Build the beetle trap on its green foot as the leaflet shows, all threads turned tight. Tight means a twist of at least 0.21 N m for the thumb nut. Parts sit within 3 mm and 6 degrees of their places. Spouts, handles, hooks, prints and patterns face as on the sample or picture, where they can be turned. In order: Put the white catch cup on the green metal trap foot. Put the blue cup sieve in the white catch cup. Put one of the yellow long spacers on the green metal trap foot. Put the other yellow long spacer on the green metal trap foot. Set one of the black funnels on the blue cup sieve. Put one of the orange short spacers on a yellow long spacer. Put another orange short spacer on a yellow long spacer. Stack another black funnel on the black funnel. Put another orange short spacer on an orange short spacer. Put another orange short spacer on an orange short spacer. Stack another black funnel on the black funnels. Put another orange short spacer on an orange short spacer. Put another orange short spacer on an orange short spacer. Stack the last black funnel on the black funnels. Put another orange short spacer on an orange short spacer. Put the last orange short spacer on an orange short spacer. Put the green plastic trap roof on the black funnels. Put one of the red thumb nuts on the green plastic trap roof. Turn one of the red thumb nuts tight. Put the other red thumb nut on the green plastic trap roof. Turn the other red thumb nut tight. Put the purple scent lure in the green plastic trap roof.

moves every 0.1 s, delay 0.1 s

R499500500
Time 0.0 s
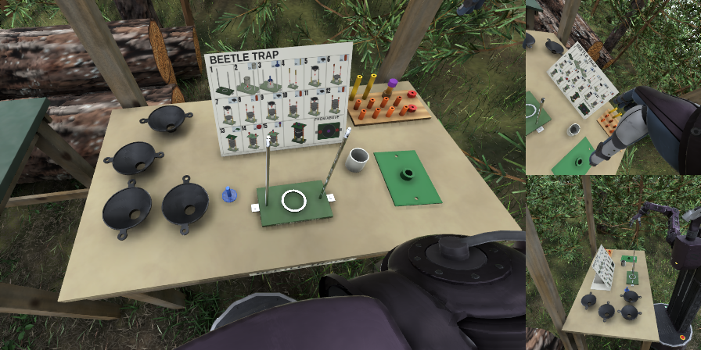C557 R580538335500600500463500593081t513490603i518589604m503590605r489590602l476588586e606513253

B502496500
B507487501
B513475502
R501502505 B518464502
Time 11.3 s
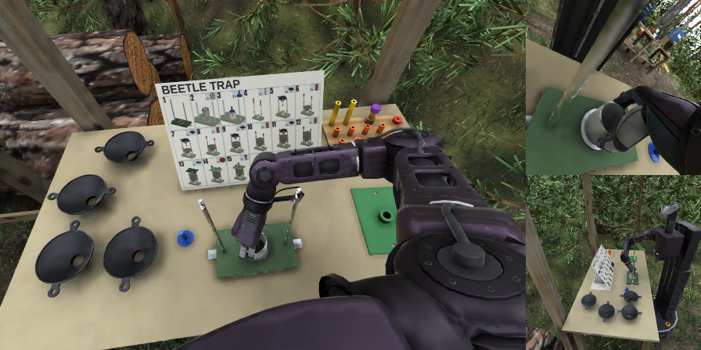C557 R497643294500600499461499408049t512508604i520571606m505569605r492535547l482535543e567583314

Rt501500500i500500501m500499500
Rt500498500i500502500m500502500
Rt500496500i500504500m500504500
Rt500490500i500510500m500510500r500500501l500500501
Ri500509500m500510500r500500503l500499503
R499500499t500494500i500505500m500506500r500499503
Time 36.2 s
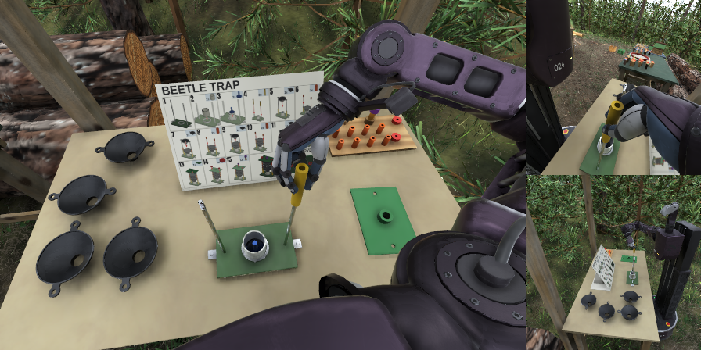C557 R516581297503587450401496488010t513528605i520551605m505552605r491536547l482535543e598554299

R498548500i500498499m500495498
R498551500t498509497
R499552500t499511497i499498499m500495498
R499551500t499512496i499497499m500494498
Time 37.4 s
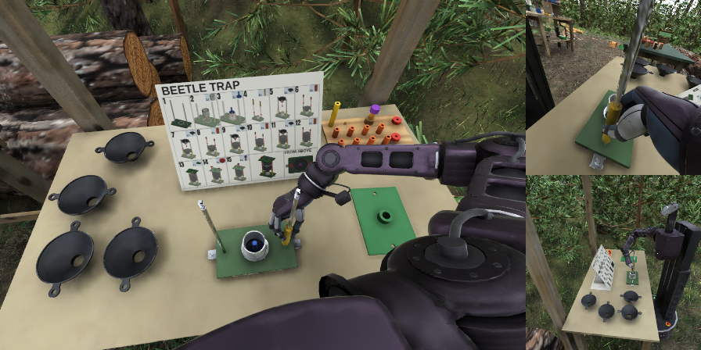C557 R516637297502587450401496488010t513528605i520550605m505552604r491536547l482535543e592573300

R498507500
hold
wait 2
Rt499506498i500499499m500497499
Rt500501500i500501500m500499500
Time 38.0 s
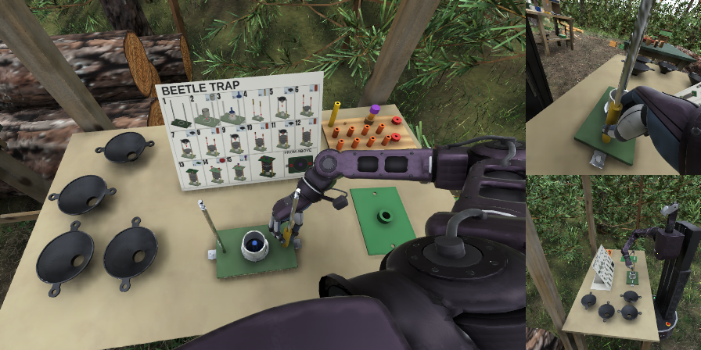C557 R516639297503587450401496488011t513527605i520550605m505552605r491536547l482535543e592574300

Rt500498500i500502500m500502500
Rt500496500i500504500m500505500
R499500500t499489499i500510500m500512500r500500501l500500501
Rt499483499i500514501m500514501r501497503l500498504
Rt499487500m500510501r500499504l500499503
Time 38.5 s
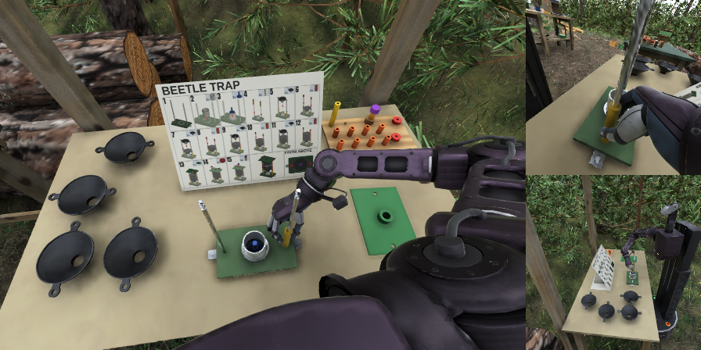C557 R516639297502587450401496488030t513518605i520559605m505562605r491536548l481535544e592574299

Rt500494500i500507500r500498504l501498504
Rr500500505l500500502
hold
Rr500500503l500500501
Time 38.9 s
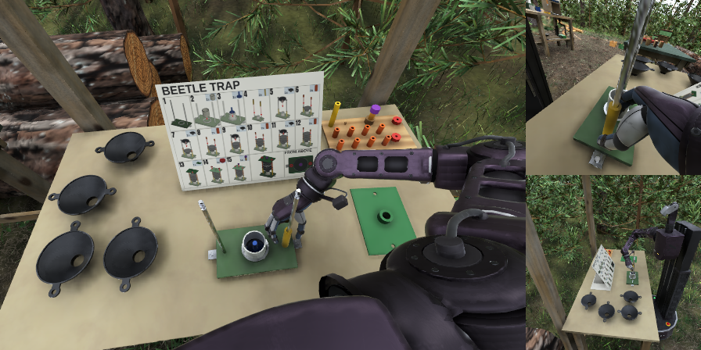C557 R516639297502587450401496488042t513512605i520566605m505567605r492534554l481534548e592574300

Rl500500501
Rr500500501l501499502
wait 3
R499496502
R499490505
R501482513500502499500
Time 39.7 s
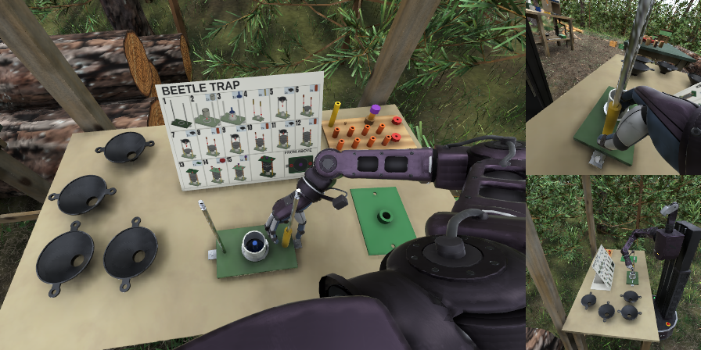C557 R516638297502587450401496488042t513512605i520566605m505567605r492534555l482533550e592573300

R506475523500506499500
R514471535499513500500
R523471546499520500500
R528473553499525500500
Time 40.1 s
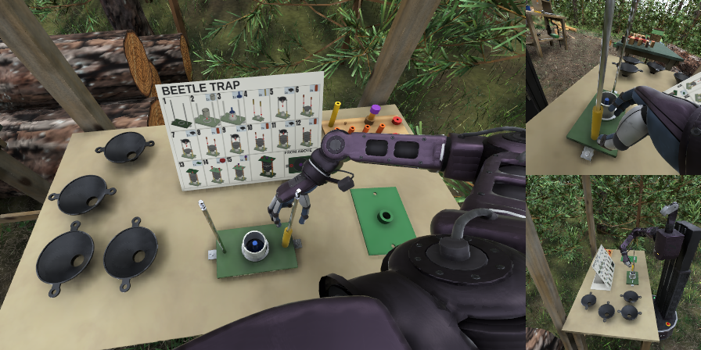C557 R520628308497587450400497500042t513512605i520566605m505567605r492534555l482533550e596567298

R531474555499527500500
R531474555499528500500
R530474554499527500500
R530473555499527499500
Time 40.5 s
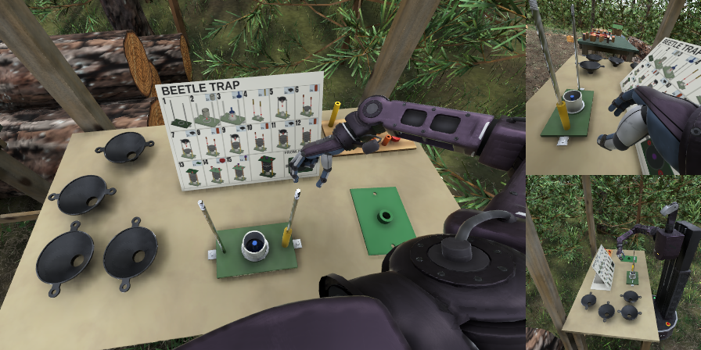C557 R532618330479586453407497537042t513512605i520566605m505567605r492534555l482533550e601559294

R530474554499527499500
R530474554499527500500
R530474554500527500500
R529474554500527500500
